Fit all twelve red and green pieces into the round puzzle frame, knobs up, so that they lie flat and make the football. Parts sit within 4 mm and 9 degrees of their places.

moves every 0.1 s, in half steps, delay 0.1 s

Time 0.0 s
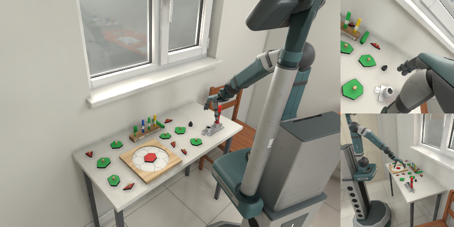C532 R563665519499600500462500592096t515488623i521606624m504606625e604556432

hold
R500498500
R500490500e500490500
R500478500e500478500
R500468500e499466502
R500460500e500460500
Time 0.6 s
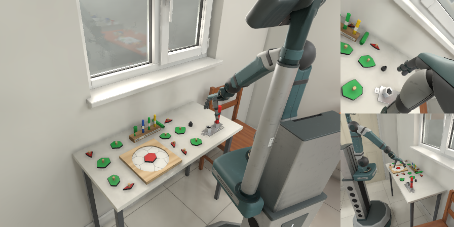C532 R563662519499600500462500592096t515488623i521606624m504606625e605554431

R500452500e502458497
R500446500e503458492
R500452500e502458497
R500458500e500458500
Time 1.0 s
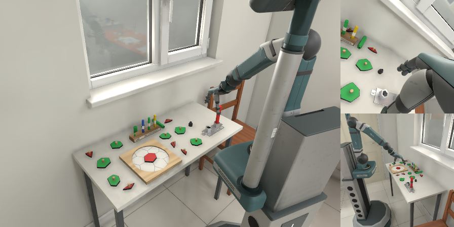C532 R563652519499600500462500592096t515488623i521606624m504606625e605545430

R500460500e500458500
R500456500e501458498
R500458500e500458500
R500458500e500458500
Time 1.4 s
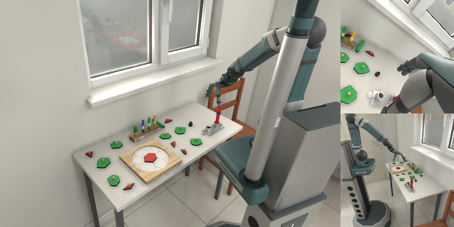C532 R563643519499600500462500592096t515488623i521606624m504606625e605536430

R500460500e499458502
R500458500e500458500
R500460500e499458502
R500458500e500458500
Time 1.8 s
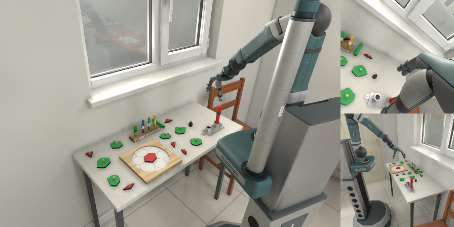C532 R563634519499600500462500592096t515488623i521606624m504606625e605528430

R500458500e500458500
R500458500e500458500
R502458501e500458500
R502460501e499458502
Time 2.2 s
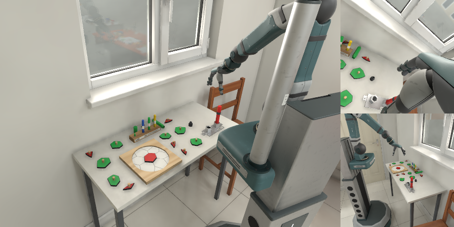C532 R563625519499600500462500592096t515488623i521606624m504606625e605519430

R500460500e499458502
R500460500e500458500
R500460500e500458500
R500460500e499458502
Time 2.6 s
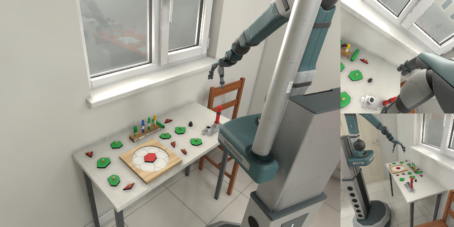C532 R563617519499600500462500592096t515488623i521606624m504606625e605510430

R500466500e498456506
R500474500e496462509
R500484500e498478506
hold
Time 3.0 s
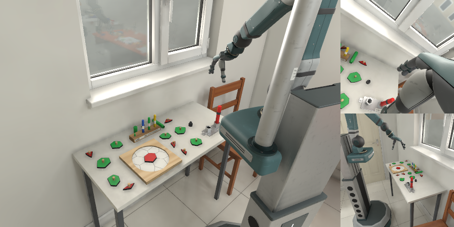C532 R563610519499600500462500592096t515488623i521606624m504606625e604501432

hold
hold
B500500503
B500500509
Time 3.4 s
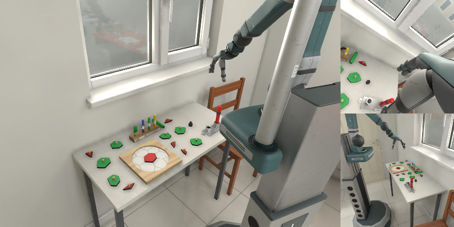C532 R563609519499600500462500592096t515488623i521606624m504606625e604500432

B500500518
B500500527
B500500535
R498500499 B500500542
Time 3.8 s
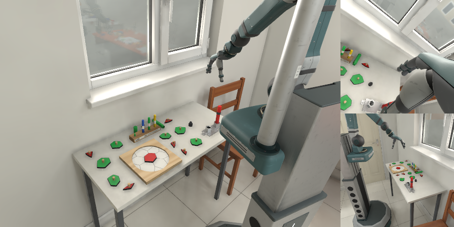C532 R558609517499600500458500591096t515488623i521606624m504606625e604500431

B500500549
B500500555
B500500561
B500500567
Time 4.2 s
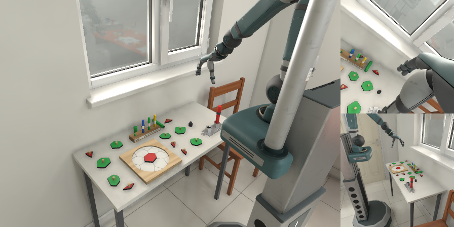C532 R545609509499600499445500584096t515488623i521606624m504606625e602500431

B500500572
B500500576
B500500580
B500500583
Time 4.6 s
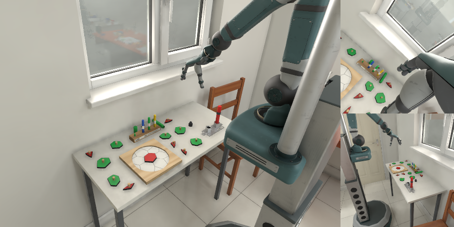C532 R528609494499600499429500571096t515488623i521606624m504606625e600500429

R499500498 B500500585
B500500585
B500500586
B500500586
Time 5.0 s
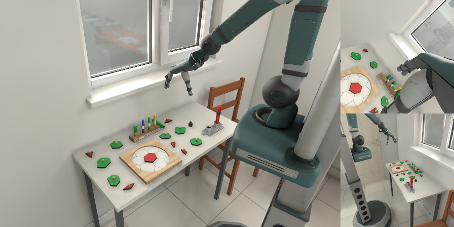C532 R512609471499600499414500551096t515488623i521606624m504606625e597500426

B500500585
B500500583
B500500580
B500500576
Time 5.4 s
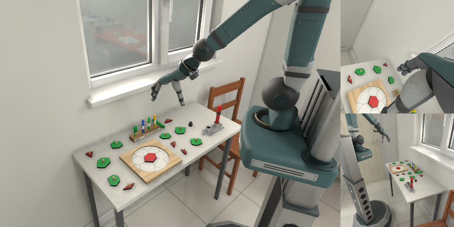C532 R502609445500600499404500528096t515488623i521606624m504606625e596500423

B500500572
B500500567
B500500561
B500500555
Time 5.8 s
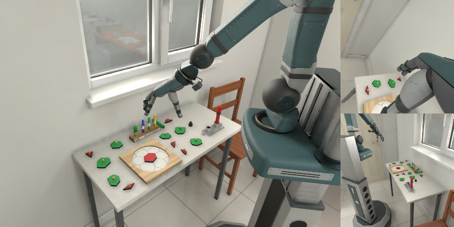C532 R499609421500600499400500507096t515488623i521606624m504606625e595500420

R500500502 B500500548
B500500541
B500500534
B500500526
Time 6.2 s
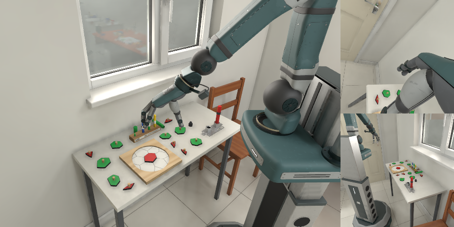C532 R499609405500600499400500493096t515488623i521606624m504606625e595500417

B500500518
R499500502 B500500509
B504500503
B517500500
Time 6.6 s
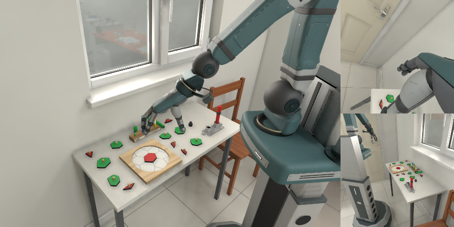C532 R500609399500600499401500487096t515488623i521606624m504606625e595500417

R498500499 B533500499
B546500499
B549500500
B543500500
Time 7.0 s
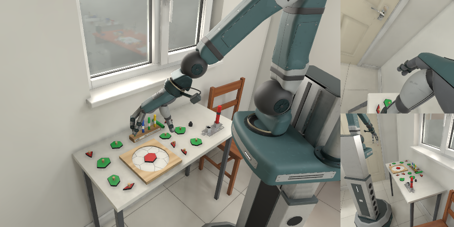C532 R489609398500600499401500487096t515488623i521606624m504606625e584500415

B530500500
hold
hold
hold
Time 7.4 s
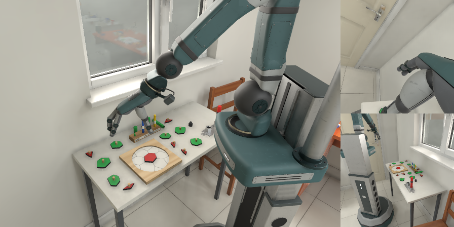C532 R474609396501600499401500487096t515488623i521606624m504606625e571500414

hold
hold
hold
hold
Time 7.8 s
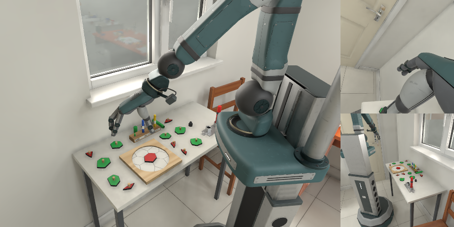C532 R475609396500600499401500487096t515488623i521606624m504606625e571500414

hold
hold
hold
hold
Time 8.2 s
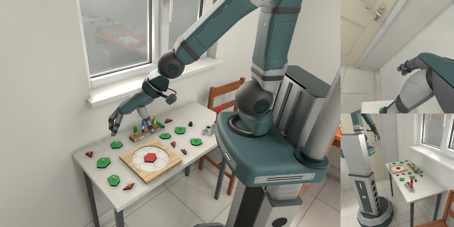C532 R476609396500600499401500487096t515488623i521606624m504606625e571500414

Ri501500500
Ri502500500m501500500
Rm502500500
Rm502500500
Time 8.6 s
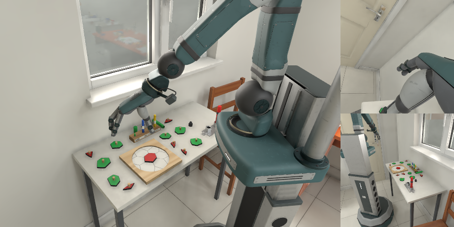C532 R476609396500600499401500487096t515488623i522605624m504606625e571500414

hold
Ri501500500
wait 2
E491500
E469500
E437499
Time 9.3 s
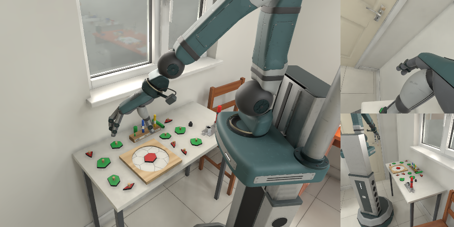C532 R476609396500600499401500487096t515488623i524605624m506606625e571500414

E404499
E376499
E358499
E353499
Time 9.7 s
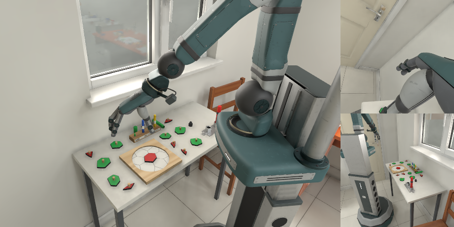C532 R476609396500600499401500487096t515488623i524605624m506606625e571500414

E362499
E383499
E415499
hold
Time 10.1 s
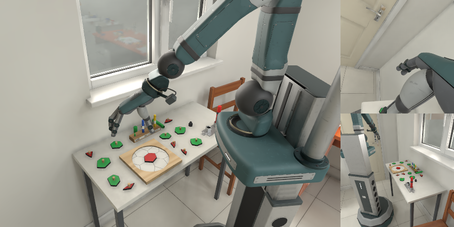C532 R476609396500600499401500487096t515488623i524605624m506606625e571500414

hold
hold
hold
hold
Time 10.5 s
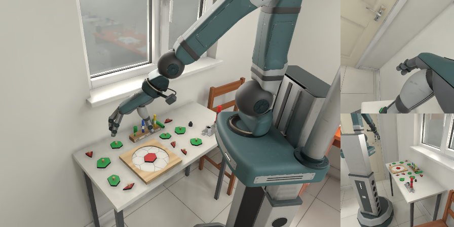C532 R476609396500600499401500487096t515488623i524605624m506606625e571500414

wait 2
R486504508501502499500t500508501i500489501m500492500
R470512521500506497500t500511501i500485501m500488500
R453524544501514493500t500514501i500486501m500488500
R446534571500522489500t500512500i500489500m500488500
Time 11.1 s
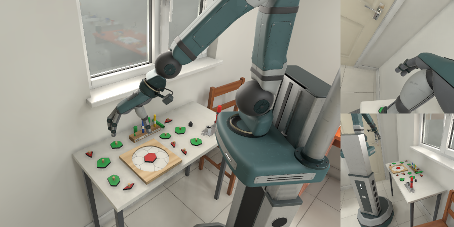C532 R473610398501600499401501489089t515494624i524596626m506600625e567500413

R467542603500528486500t500512500i500489500m500488500
R497550624500532486500t500512500i500490500m500488500
R521554634500536486500t500513500i500489500m500488500
R531556636499536484500t500511500i500488500m500488500
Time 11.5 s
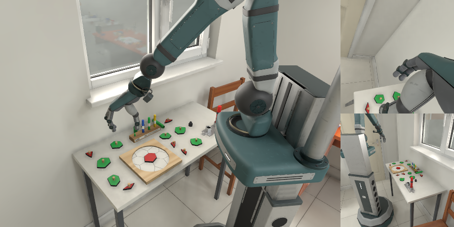C532 R467619416511599498401511508060t515509624i524582626m506585625e553502415

R534558636497536483500t500510500i500488500m500488500
R536560636496536482500t500509500i500494500m500489500
R528560639494534483500t500507500i500496500m500495500
R517560639494532483500t500503500m500496500
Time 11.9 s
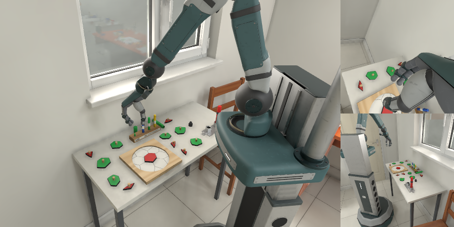C532 R473631442522597491408523533034t515521624i524569626m506571625e543505423

R509556632494528486500t500499500i500498500m500499500
R507550617494524489500t500505499i500496499m500496499
R505536588494518491500t500502500i500499500m501500500
R504522555497510494500
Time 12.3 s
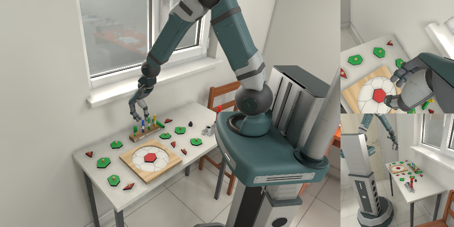C532 R475642468529594481420535550028t515524624i524567626m506567625e531514438

R503510528i500502500m500501500
R503502511500502500500
hold
hold
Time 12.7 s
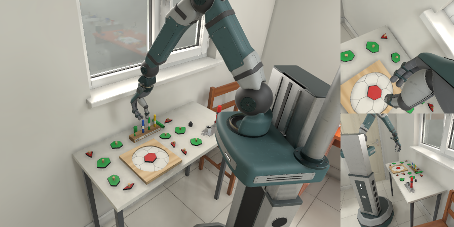C532 R475645475531593478424538553026t515526624i524567625m506567625e529517442

R507510507500502500500
R514522517500504500500
R530542533497510497500
R541562547496516496500
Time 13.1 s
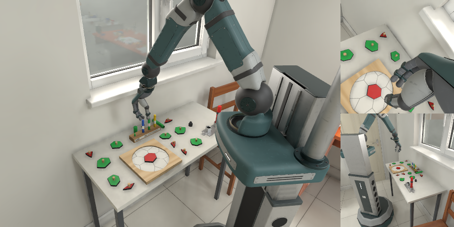C532 R477647476531593478425538554026t515526625i524567625m506567625e528518444

R554580560496520496500
R559588568496522496500
R558582564496520496500
R552572555496518496500
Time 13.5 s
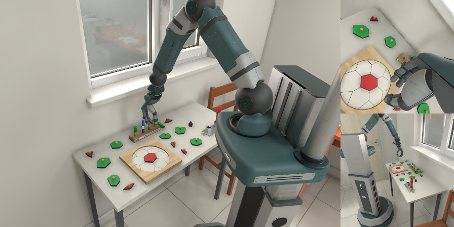C532 R487663488531591471435542563026t515526625i524568625m506567625e525527456

R537552540497512497500
R523532526499508499500
R513514513
hold
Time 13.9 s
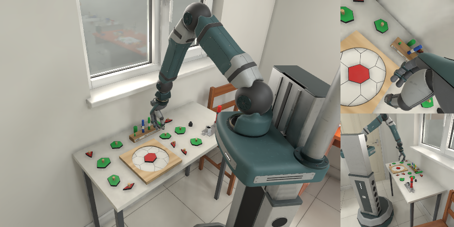C532 R495674496530589465442546568026t515526625i524568625m506567625e525536466

hold
hold
R489498489503492503500
R475498474506480503500
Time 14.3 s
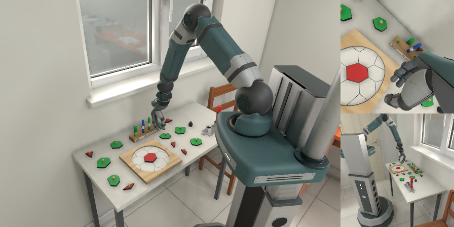C532 R496675497530589465443546568026t515526625i524568625m506567625e525537467

R452500449510464504500
R432502426513448504500
R420506408517436506500
R411512399520430509500
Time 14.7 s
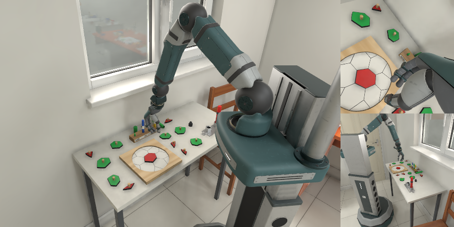C532 R487675488534592479426540554026t515526625i524568625m506567625e520535460

R408518394520428509500
R408522394521430510500
R410530395520432511500
R413538395520434511500
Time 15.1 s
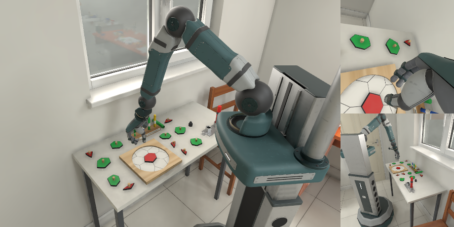C532 R468678469531594510406530515026t515526625i524568625m506567625e508538447

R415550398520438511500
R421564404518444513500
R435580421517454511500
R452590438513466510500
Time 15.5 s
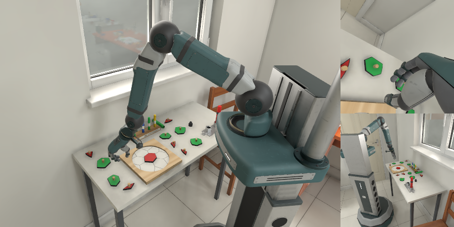C532 R450688450514593534406523476026t515526625i524568625m506567625e496548434

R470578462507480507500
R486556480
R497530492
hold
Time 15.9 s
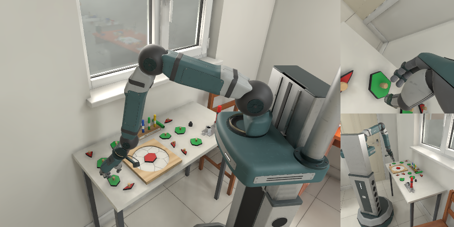C532 R443704442503591542410521461026t515526625i524568625m506567625e489564429

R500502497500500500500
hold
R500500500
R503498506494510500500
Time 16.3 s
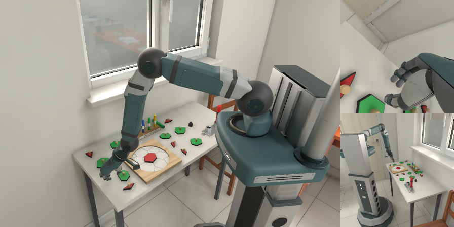C532 R443705441503591542410521461026t515526625i524568625m506567625e489565429

R508498511487526499500
R517496523475548497500
R525494534466570497500
R531492540462580498500
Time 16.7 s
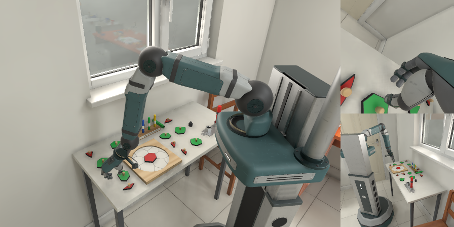C532 R445705443511594531405519477026t515526625i524568625m506567625e490564432

R531496537465580498500
R525502528473562499500
R515506518483540500500
R507506510
